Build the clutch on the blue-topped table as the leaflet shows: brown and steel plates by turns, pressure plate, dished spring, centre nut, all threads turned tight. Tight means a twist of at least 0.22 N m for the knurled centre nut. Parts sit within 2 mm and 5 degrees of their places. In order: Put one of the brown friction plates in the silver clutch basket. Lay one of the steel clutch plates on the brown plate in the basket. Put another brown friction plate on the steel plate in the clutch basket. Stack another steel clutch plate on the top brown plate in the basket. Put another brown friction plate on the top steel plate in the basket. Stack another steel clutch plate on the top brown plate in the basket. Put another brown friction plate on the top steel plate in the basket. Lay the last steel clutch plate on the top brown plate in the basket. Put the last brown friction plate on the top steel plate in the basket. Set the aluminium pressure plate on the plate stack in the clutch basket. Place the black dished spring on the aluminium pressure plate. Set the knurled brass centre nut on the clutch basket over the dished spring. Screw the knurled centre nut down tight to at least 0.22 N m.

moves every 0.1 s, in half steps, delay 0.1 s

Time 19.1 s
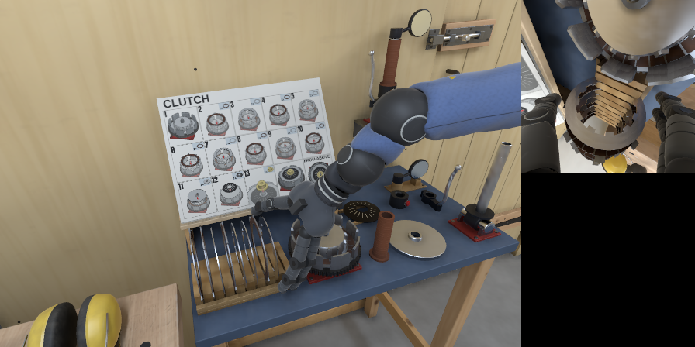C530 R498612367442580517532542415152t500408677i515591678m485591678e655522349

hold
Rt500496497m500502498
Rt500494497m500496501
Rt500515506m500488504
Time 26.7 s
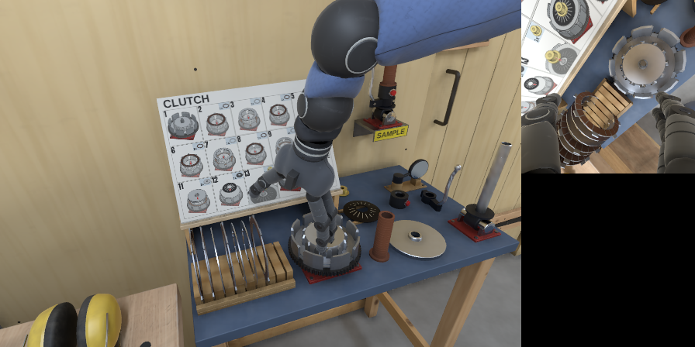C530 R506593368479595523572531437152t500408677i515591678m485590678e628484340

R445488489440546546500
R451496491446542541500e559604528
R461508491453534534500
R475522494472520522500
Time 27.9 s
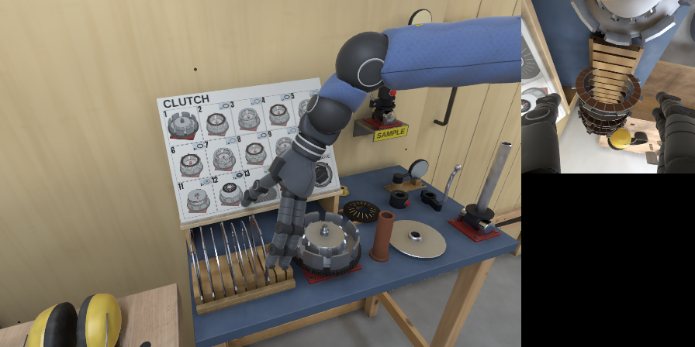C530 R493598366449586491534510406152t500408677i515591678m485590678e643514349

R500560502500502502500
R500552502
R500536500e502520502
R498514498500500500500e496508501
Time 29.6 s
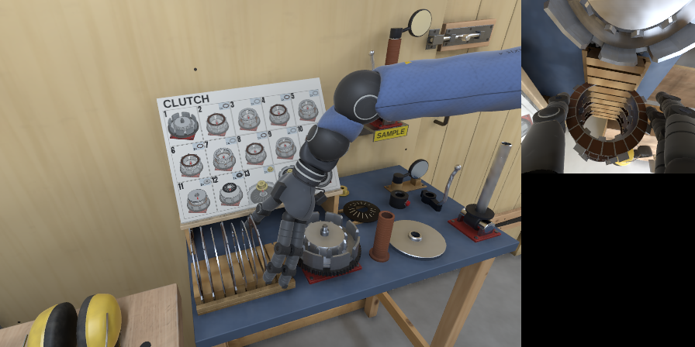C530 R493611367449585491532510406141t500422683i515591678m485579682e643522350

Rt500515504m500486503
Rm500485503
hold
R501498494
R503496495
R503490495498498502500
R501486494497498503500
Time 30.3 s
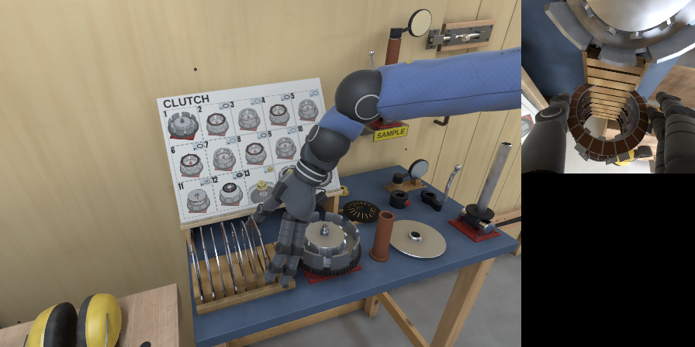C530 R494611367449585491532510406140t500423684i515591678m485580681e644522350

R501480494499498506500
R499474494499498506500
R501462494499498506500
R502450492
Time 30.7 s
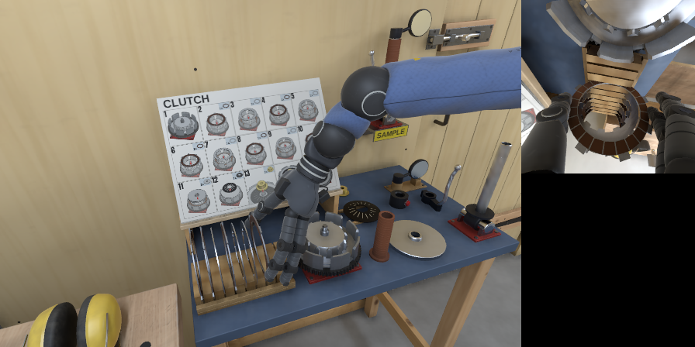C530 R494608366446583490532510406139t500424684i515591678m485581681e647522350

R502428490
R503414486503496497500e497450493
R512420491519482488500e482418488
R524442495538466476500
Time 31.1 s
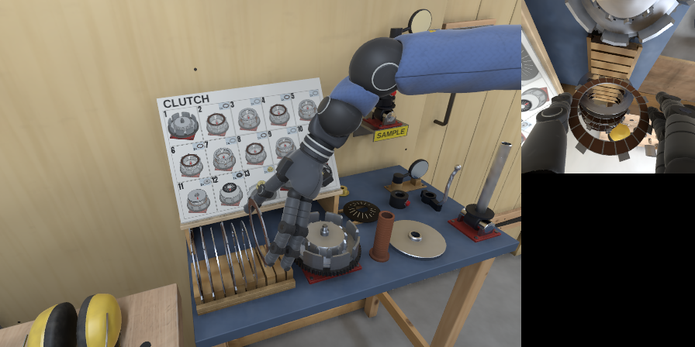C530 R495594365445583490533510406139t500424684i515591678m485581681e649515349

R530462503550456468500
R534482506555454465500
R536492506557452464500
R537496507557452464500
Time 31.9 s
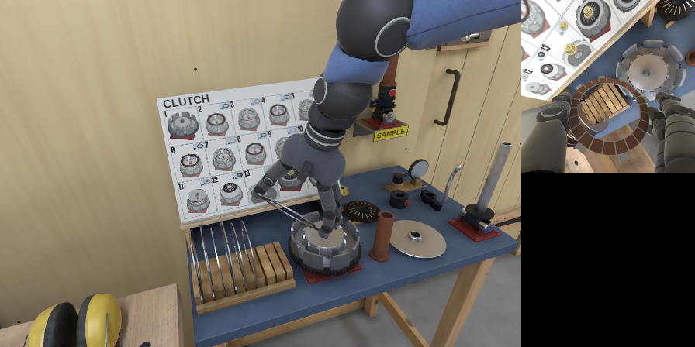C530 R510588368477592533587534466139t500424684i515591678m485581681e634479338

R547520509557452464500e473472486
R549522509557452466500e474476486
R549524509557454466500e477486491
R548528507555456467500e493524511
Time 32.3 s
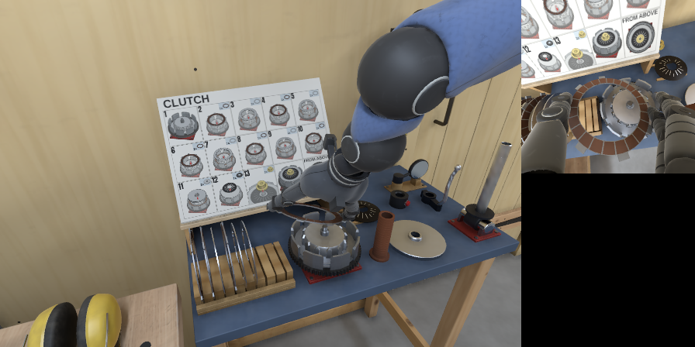C530 R520592372481577561598517510139t500424684i515591678m485581681e629471334

R534542504540468476500e505564532
R522556503524482487500e501570533
R508552502512492494500e489550522
R501538496e487534513
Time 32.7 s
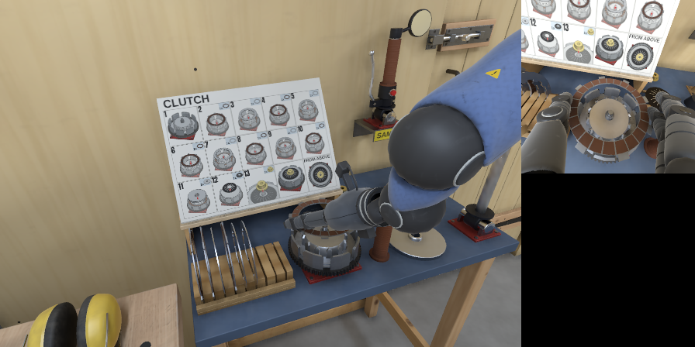C530 R527600374476561576594494535139t500425684i515591678m485581681e629478338

R497514493e494518507
Re501512504
hold
hold
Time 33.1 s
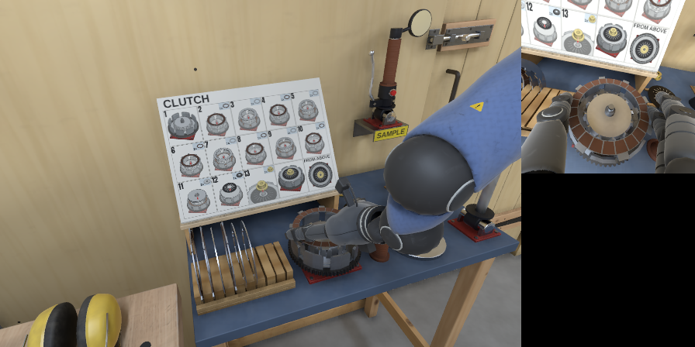C530 R527605374475559577593493536138t500425684i515591678m485581681e627482339

hold
hold
R498498498
hold
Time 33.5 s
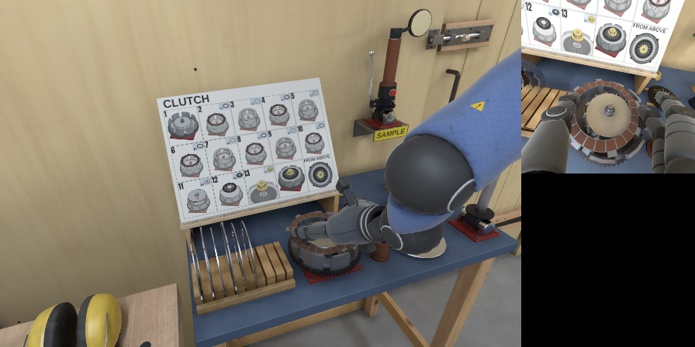C530 R528605374475559577593493536119t500436687i515591678m485565685e627482339

hold
hold
hold
hold
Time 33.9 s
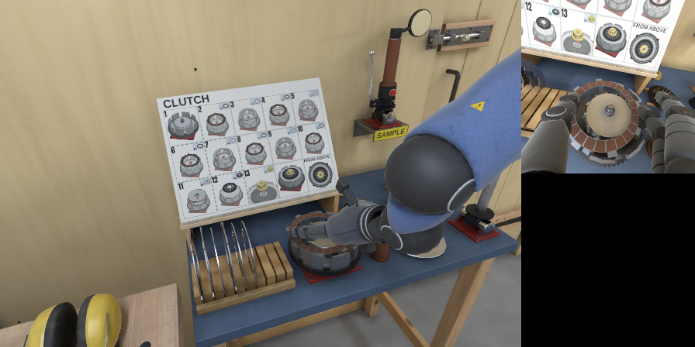C530 R528605374475559577593493536119t500437687i515591678m485565685e627482339

R496496499t500480491i500491500m500513494e511516507
R496496501t500483490i500488500m500509494e516528512
R493498503t500487491i500489500m500506495e519534515
R493498505t500501495i500490499m500496497e517532514
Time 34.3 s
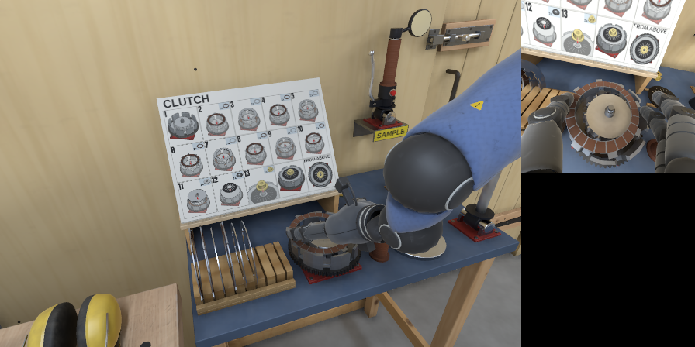C530 R527605375475559577593493536132t500422680i515580679m485572680e629486340

R493498505t500511498i500490499m500492499e512526511
R493496503t500513499i500490499m500490499
Rt500509500i500489500m500495500
Rt500506500i500494500m500496500
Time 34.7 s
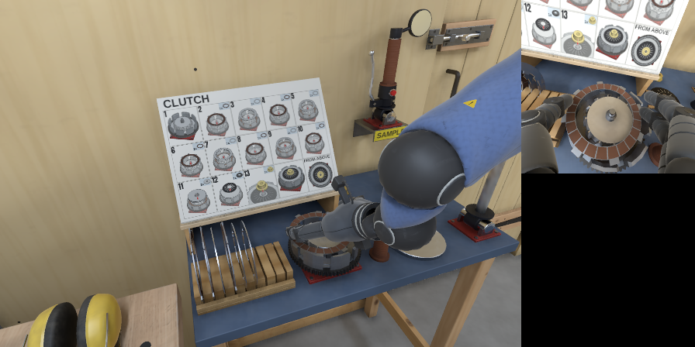C530 R526605376475559577593493536114t500431677i515569678m485565678e630488342

Rt500502500i500499500m500499500
Rt500498500i500496500m500495500
Rt500499500i500497500m500499500
Rt500502500m500497500
Rt500504500m500501500
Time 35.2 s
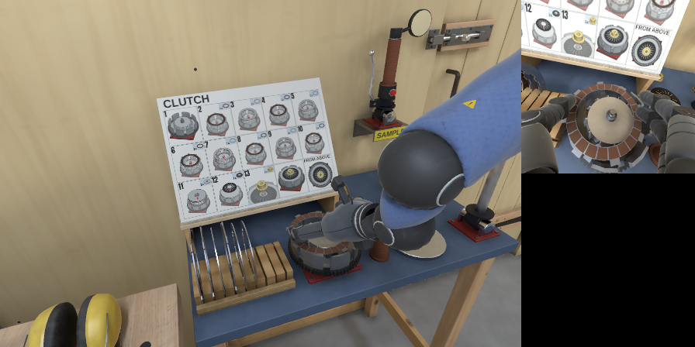C530 R526605376475559577593493536104t500434677i515561678m485560678e630488342

R500500498
R500504500
R500506500
R498506498
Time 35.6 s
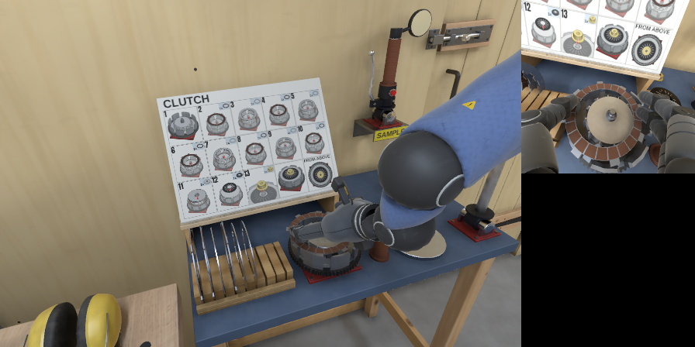C530 R526606376475559577593493536101t500437677i515561678m485560678e630489342

R499504496
hold
R498496498
hold
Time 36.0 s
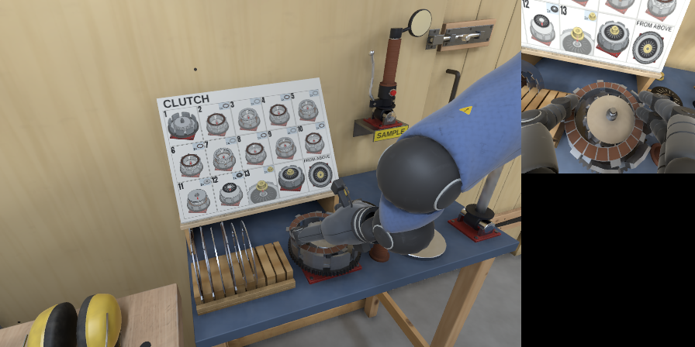C530 R526607376475559577593493536101t500438677i515561678m485561678e630489342

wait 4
R501500496
R501502496
hold
R498504498
hold
hold
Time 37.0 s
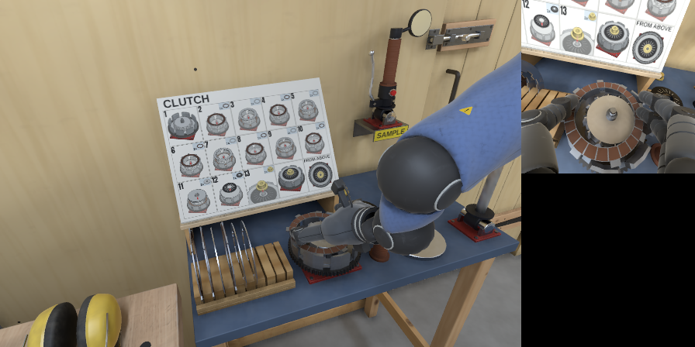C530 R526607376475559577593493536101t500438677i515561678m485561678e630490342

R500502498500498500500
R503502497500496500500
R505502497500496500500
R505500497500494500500
R505500497
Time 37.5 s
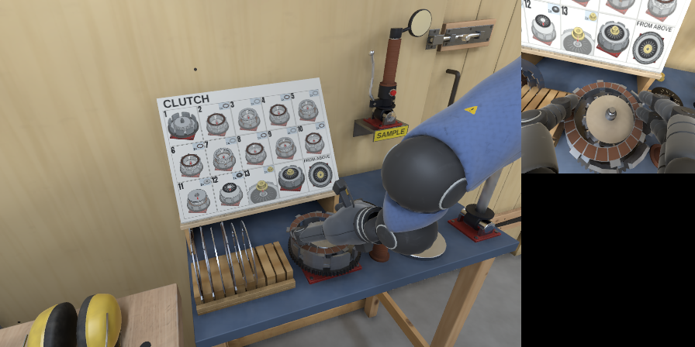C530 R526607376473559577593493537101t500437677i515561678m485561678e632490342

R507502497498496498500
R505502497m500501501
R507502495500498500500
hold
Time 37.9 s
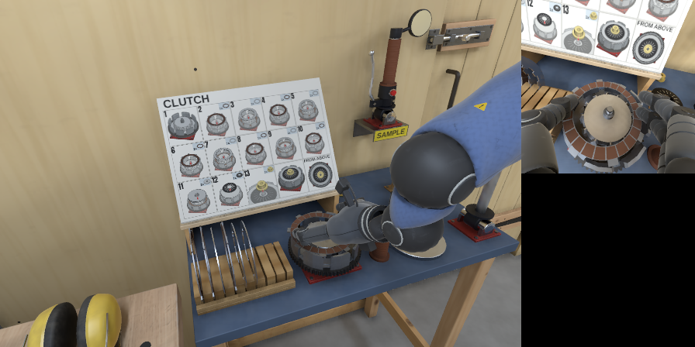C530 R527607376472559576591493540101t500437677i515561678m485561678e635490343

R505500497
R505500497
Rm500501499
hold
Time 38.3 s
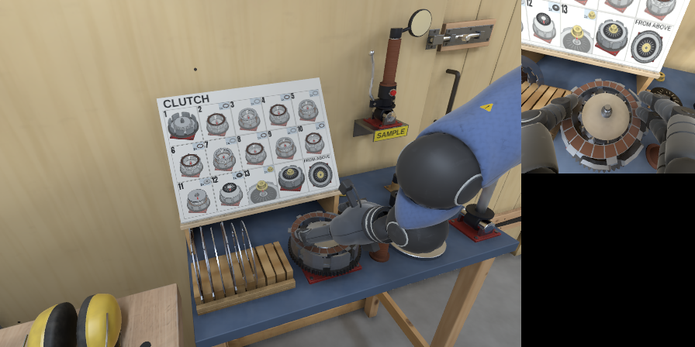C530 R529607376471559576591493540101t500437677i515561678m485561679e637490343

hold
hold
R500500498500500498500t500502500
R500500498501500496500m500501500
R502500498
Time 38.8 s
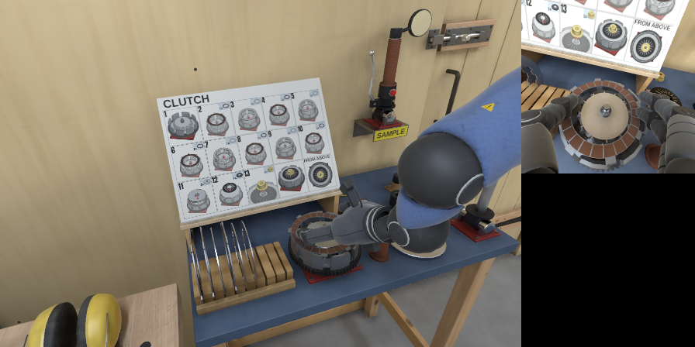C530 R529607376471559576591493540101t500437677i515561678m485561678e638491343

R502500498501500496500
R504502499
R505502497501500496500
R505502497
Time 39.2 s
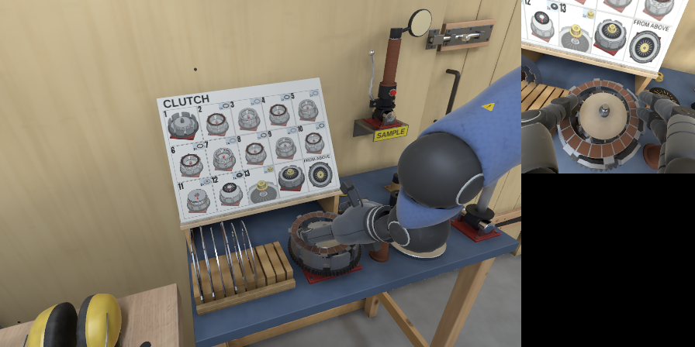C530 R530607376472559576591492540102t500437676i515561678m485561678e637490343

R505502495m500499500
hold
R503502495t500502500
hold
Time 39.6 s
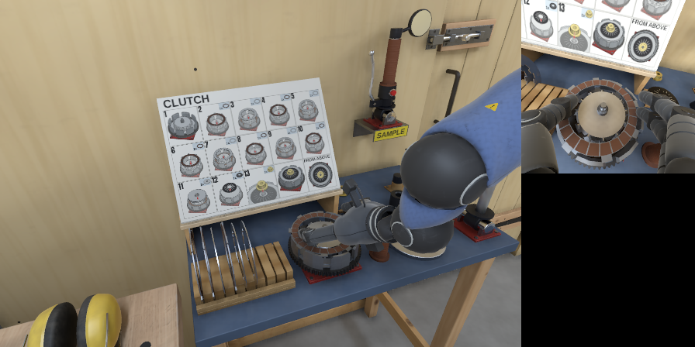C530 R531607376472559576591492540101t500437676i515561678m485561678e638490343

hold
Rt500502500
hold
R498500498t500499500m500501500
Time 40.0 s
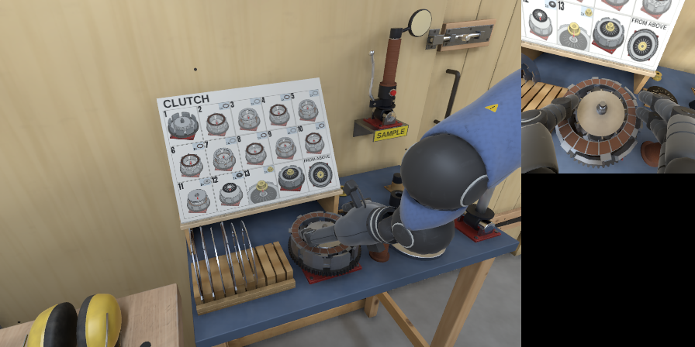C530 R531608376472559576591491540099t500439676i515561678m485560678e638490343

R498500498500500498500
hold
hold
R497486497m500501501
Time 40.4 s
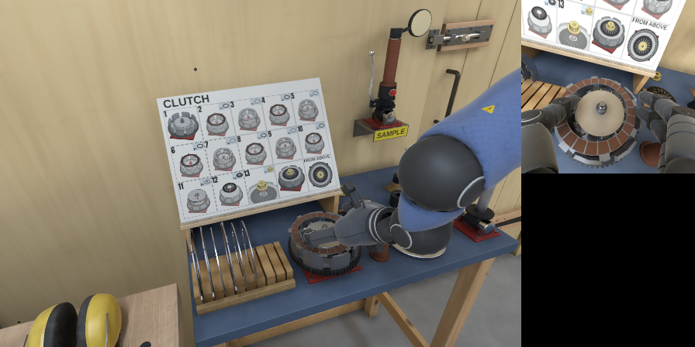C530 R531608376473559576591490540100t500438676i515561678m485560678e637490343

R494476499500502500500t500499500
R479472503499510494500
R463478508501518488500
R450482513502524484500
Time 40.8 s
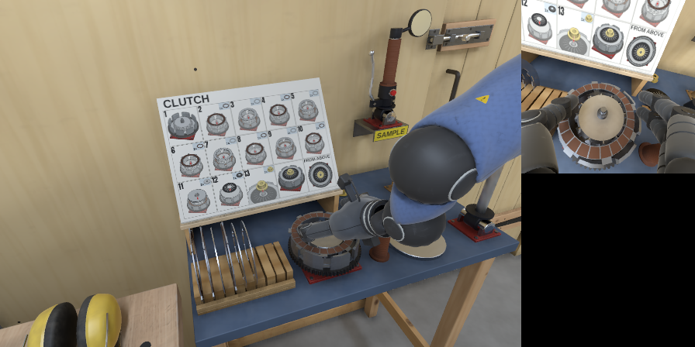C530 R529604377478560577592488536101t500438676i515561678m485562679e633487342

R450488513504528484500m500500499e356490475
R458500511503526486500e364488469
R470512507502520490500e383486465
R485520503e420490473
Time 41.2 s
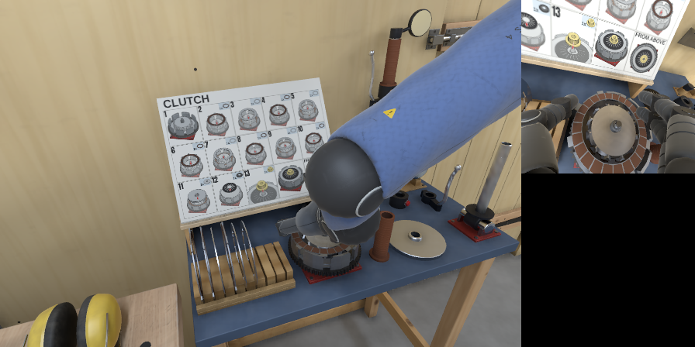C530 R520604380497560580596478520101t500437676i515561678m485561678e607484336

R496522499e453496483
R505514497500500498500e476496490
R507504495e488490491
R509498496e497492495
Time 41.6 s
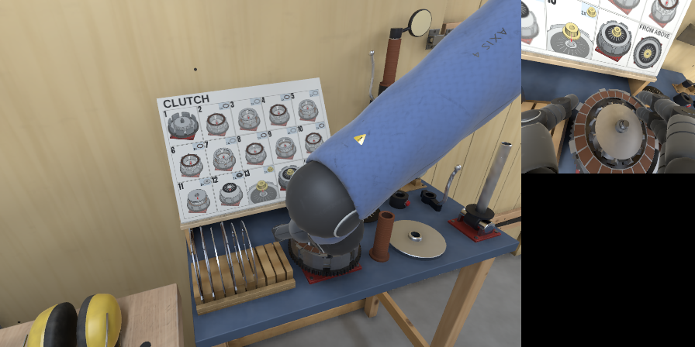C530 R520608380500560580596476517101t500437676i515561678m485561678e595481331

R507498495500500500500
R507496495
R507496497
hold
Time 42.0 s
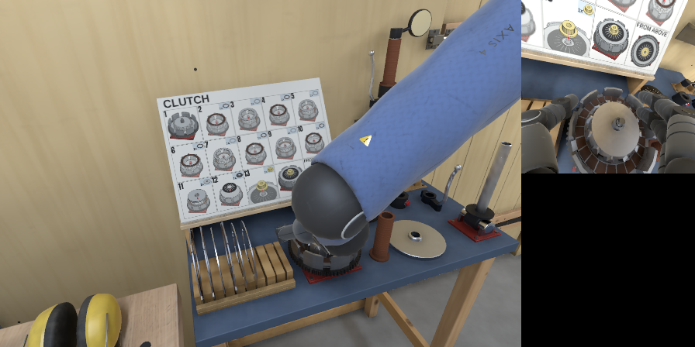C530 R522608380500560580596477517101t500437676i515561678m485561678e595479330

R500498498
hold
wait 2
R499484496t500492500i500508500m500508500
R499470496500502502500t500483500i500517500m500516500
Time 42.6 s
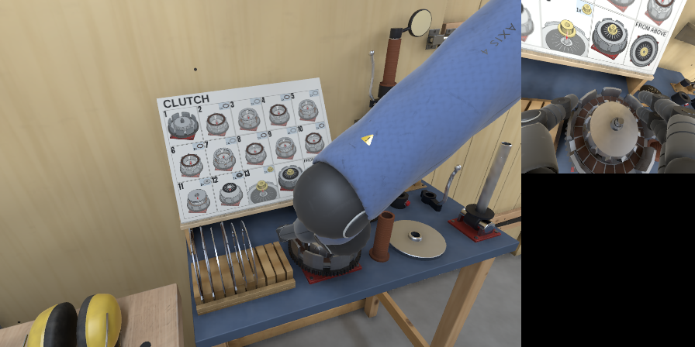C530 R522608380500560580596477517101t500437676i515561678m485561678e595479331

R492456492494508509500t500477500i500518500m500523500
R482454488485514519500t500479500i500522500m500518501
R471462481474524531500t500488500
R466472478466530541500t500495500m500506500
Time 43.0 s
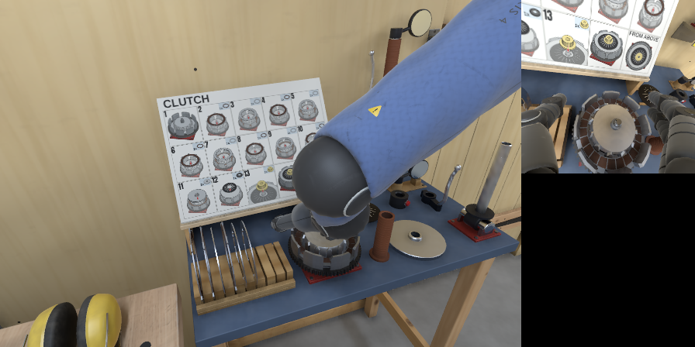C530 R521601379500564577598484513147t500414677i515582678m485585678e600475330

R461482475463534547500t500498500e568518526
R459484474460536550500e573528529
R457486472459538552500e575538531
R457488472459538554500
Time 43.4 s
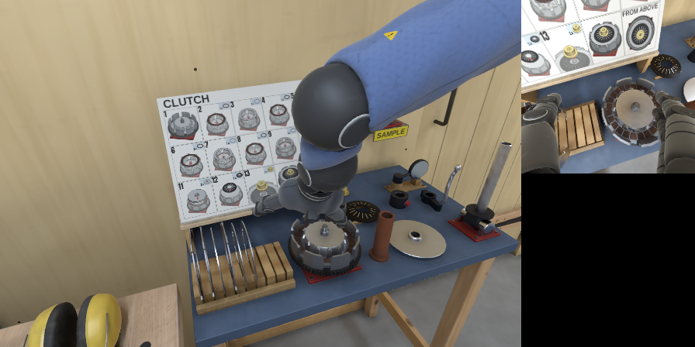C530 R513597373494581559598515489152t500408677i515591678m485591678e612477335

R456490469459538552500
R456490469457538552500
R452490467457536552500
R453490465459536554500e580578528
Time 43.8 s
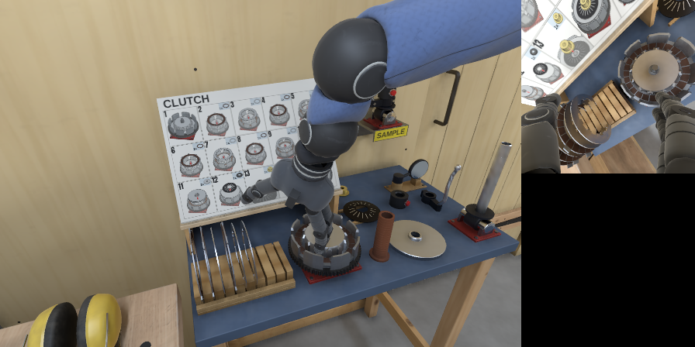C530 R504595367476590538580540455152t500408677i515591678m485591678e627487341

R453492465461536553500
R454496467462534549500
R461504475467528544500
R467512484475522535500
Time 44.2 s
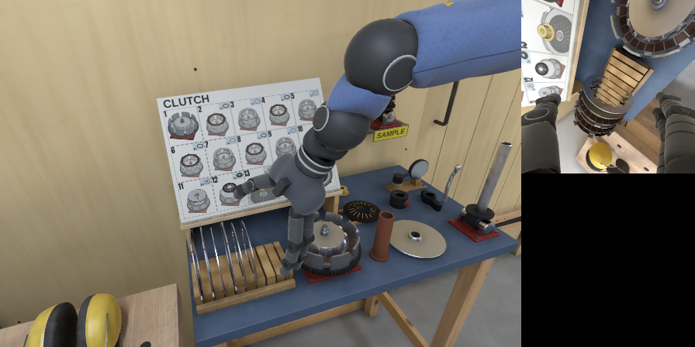C530 R493594359450584520544545422152t500408677i515591678m485591678e643506347

R479522495485514521500
R489526502
R495516503
hold
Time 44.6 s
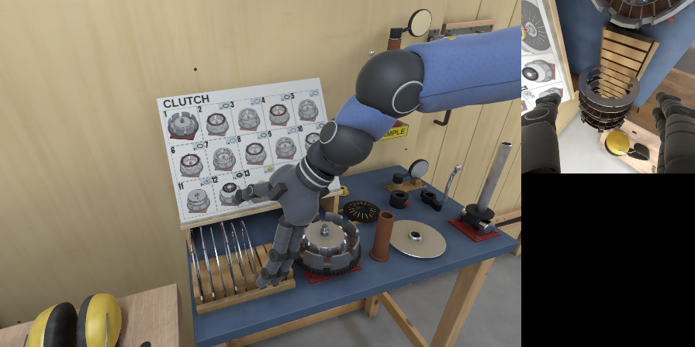C530 R489597359442580517532542415152t500408677i515591678m485591678e646513348

hold
hold
R499514504
R496532509e497522503
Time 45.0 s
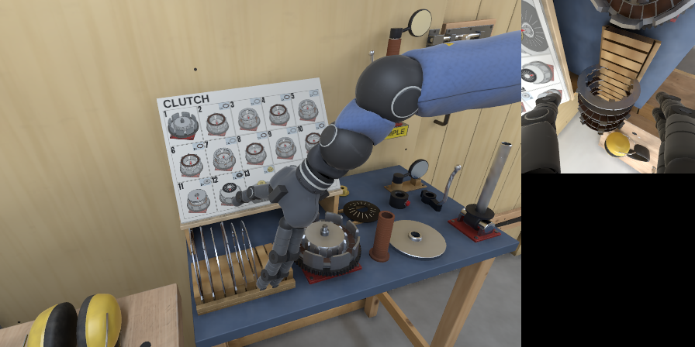C530 R489598359442580517532542415152t500408677i515591678m485591678e646514349

R494552517e495534505
R493556521e495538505
R496550518e499534504
R497532512
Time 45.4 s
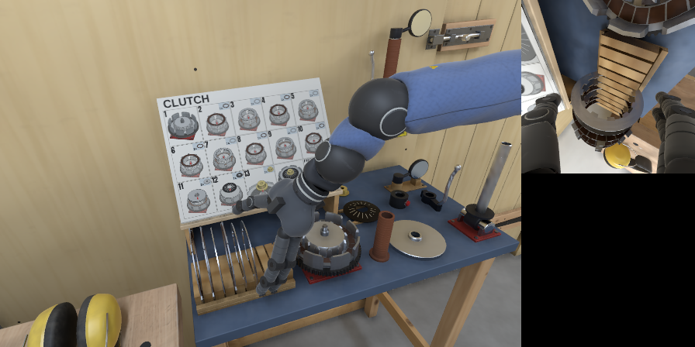C530 R488610363442580517532542415152t500408677i515591678m485591678e645521350

R499514504
R498504498
hold
hold
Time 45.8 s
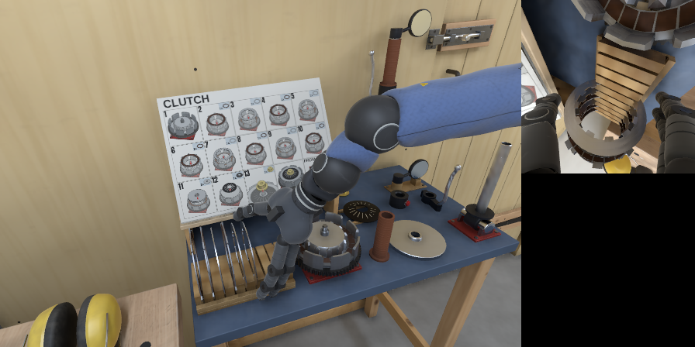C530 R488613365442580517532542415152t500408677i515591678m485591678e644522350

Rt500493496m500501499
Rt500503501m500488504
Rt500515506
Rt500515506m500488504
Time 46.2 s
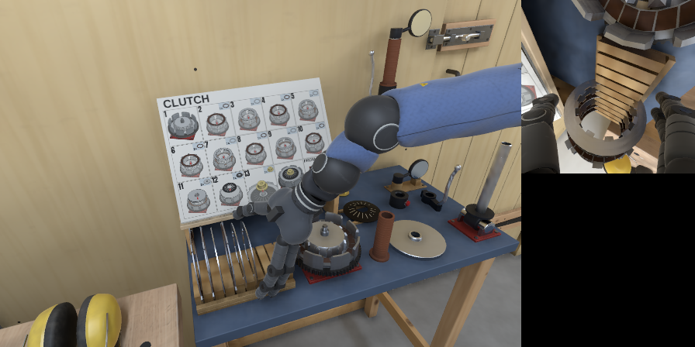C530 R488613365442580517532542415152t500407676i515591678m485585680e644522350

Rt500515506m500488504
Rt500515505m500487503
Rt500515505m500487503
Rt500515504
